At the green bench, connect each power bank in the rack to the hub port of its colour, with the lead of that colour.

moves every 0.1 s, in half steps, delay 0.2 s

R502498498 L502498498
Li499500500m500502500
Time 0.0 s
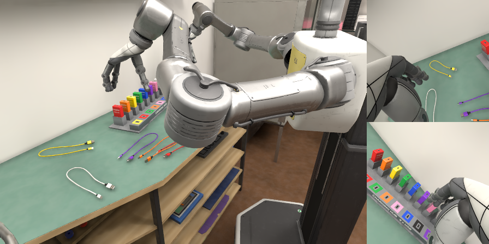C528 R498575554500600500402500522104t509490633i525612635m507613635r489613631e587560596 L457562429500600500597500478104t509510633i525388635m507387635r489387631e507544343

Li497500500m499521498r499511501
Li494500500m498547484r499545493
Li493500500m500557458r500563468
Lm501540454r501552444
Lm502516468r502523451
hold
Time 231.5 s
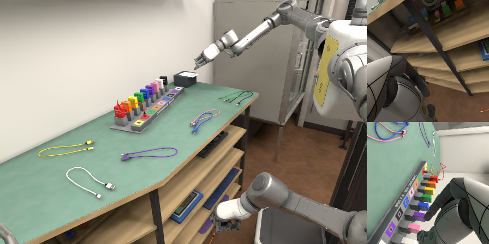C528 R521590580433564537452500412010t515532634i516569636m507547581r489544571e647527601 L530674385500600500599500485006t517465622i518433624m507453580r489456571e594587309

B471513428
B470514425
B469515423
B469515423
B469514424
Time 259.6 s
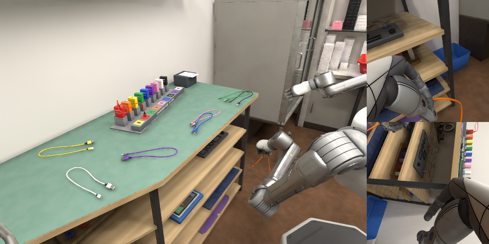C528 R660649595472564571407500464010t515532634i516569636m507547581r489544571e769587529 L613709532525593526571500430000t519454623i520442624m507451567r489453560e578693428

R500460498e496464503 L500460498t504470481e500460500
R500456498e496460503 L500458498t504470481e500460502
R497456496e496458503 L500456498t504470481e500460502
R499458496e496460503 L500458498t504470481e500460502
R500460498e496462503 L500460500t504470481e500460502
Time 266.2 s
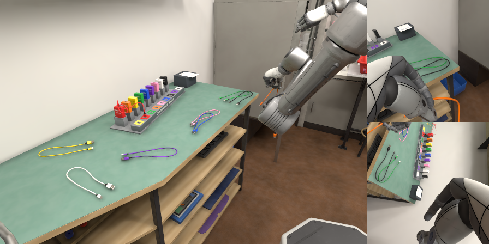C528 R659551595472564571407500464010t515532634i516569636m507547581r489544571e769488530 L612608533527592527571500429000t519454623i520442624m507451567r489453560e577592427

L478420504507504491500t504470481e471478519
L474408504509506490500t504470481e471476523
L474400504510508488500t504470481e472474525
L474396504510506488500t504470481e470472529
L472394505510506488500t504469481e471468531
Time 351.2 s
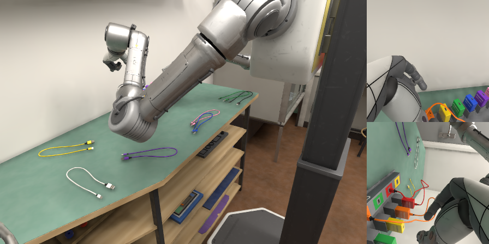C528 R473589531417552522470493405011t515531635i517570636m507547580r489544571e607581550 L436569503526582551589500454036t514485626i516413628m507453581r489457571e466572391

R434456470503506483500
R445462475504506487500
R463472482503504491500
R480482489501502494500 L504498499
R493490495
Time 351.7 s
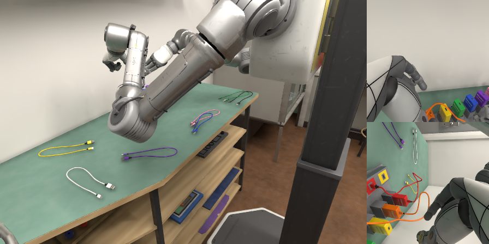C528 R457580525426562527465499406011t515531635i517570636m507547580r489544571e581577547 L436569503526582551589500454036t514485626i516413628m507453581r489457571e466572391

R500496498
hold
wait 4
R504498501
hold
hold
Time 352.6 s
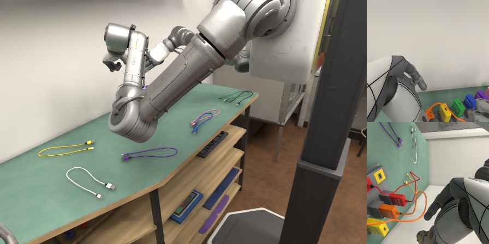C528 R454578523429564527464500407011t515531635i517570636m507547580r489544571e576575547 L436569503527582551589500454036t514485626i516413628m507453581r489457571e466572391

hold
B501504497
B503516488
B506532477
B509543469
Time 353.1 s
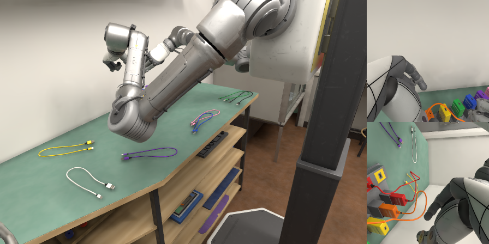C528 R454577524429564528464500407011t515531635i517570636m507547580r489544571e576575547 L436569503527582551589500454036t514485626i516413628m507453581r489457571e466572391

L490502487502500500500 B510546467
L497500494 B509542470
B506531478
B503515489
hold
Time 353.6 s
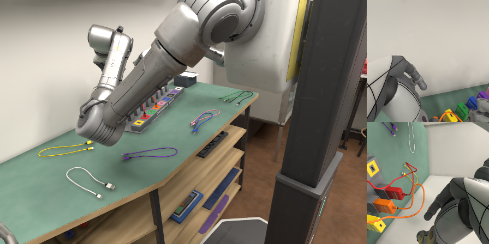C528 R446578523433564536454501411011t515531635i517570636m507547580r489544571e572575534 L426569504533582548583500444036t514485626i516413628m507453581r489457571e446573390

hold
hold
hold
hold
hold
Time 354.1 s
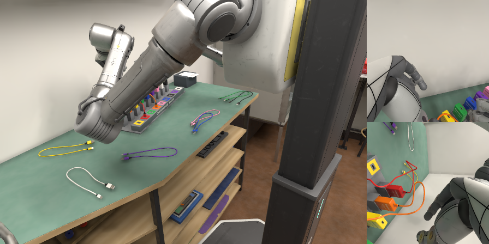C528 R448577524432564536453500412011t515531635i517570636m507547580r489544571e572575532 L428568506532582547582500443036t514485626i516413628m507453581r489457571e443573390

hold
hold
hold
L495502495498502502500t500499499i500501499
L484508486499506504500t501495497i501505496
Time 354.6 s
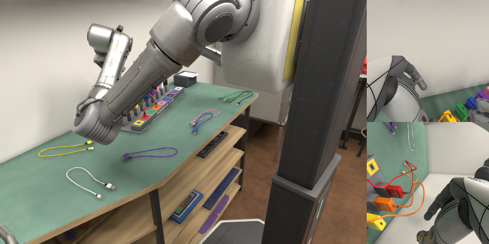C528 R447578524433564536453500412011t515531635i517570636m507547580r489544571e571575532 L427569505533582547582500443036t514485626i516413628m507453581r489457571e442573390

L472516478497510507500t502492497i501508496
L461524470493514509500t502490498i501509497
L447532464492518511500i501510499
L436538458492522515500i501510500
L431542452491524518500t501497500i501505500
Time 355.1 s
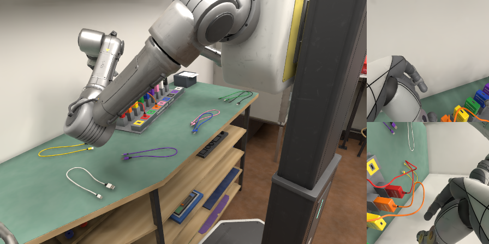C528 R447578524433564536453500412011t515531635i517570636m507547580r489544571e572575532 L419574500532586541577502436022t515476623i517423624m507453581r489457571e440570385

L429544449489524518500t501496500i501505500
L429546449488524516500t501496500i501504500
L429544449491526518500t501495500i500504500
L429544451491526518500t500498500i499500500
L431544450489524518500t500495499i500505498m500500499r500500499
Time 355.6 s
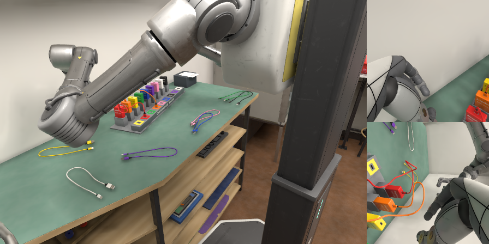C528 R447578524433564536453500412011t515531635i517570636m507547580r489544571e572575532 L399587486526593525559506419011t516470622i519432624m507453581r489457571e434562373

L431544450489524518500t500498500i500501500r500500501
L429544451489526518500t500497499i500503499r500500501
L431546450489526518500t500499500i500499501m500500501
L433546452489524518500
L438548453491522518500
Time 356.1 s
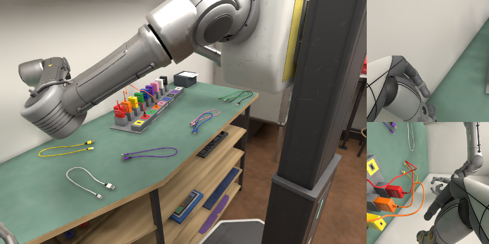C528 R447578524433564537453500412011t515531635i517570636m507547580r489544571e572575532 L378600472514598511536505407005t517465622i518434623m507453580r489457572e429554370

L445550460490520516500
L458556468492516513500
L470558477494512511500
L483552485497508507500
L495544493499504504500
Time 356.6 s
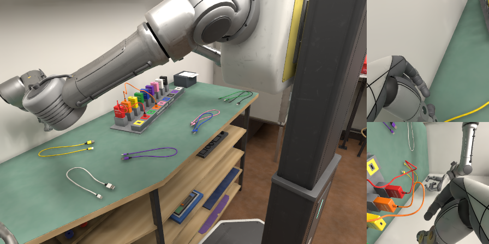C528 R447578524433564537453500412011t515531635i517570636m507547580r489544571e572575532 L362616461503600501517501402006t517465622i519433624m507453580r489457572e428551377

L500532498
L502520500
L504508499
hold
hold
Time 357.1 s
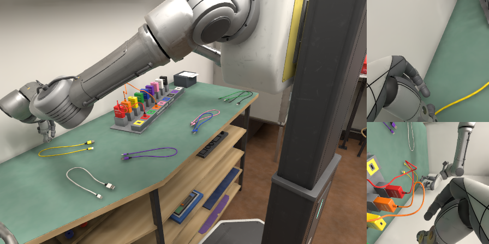C528 R447578524433564537453500412011t515531635i517570636m507547580r489544571e572575532 L359626459500600500515500401006t517465622i519433624m507453580r489457572e429554383

hold
hold
hold
L506496501
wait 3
L504506499
